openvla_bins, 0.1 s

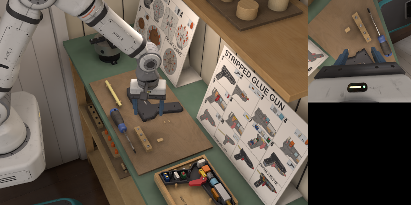R -19 28 1329, 0 72 69, -100 -3 2, 72. Base. Camera 1035, 0 -72 -69

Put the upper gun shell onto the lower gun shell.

124 121 146 128 112 111 166 128 128 128
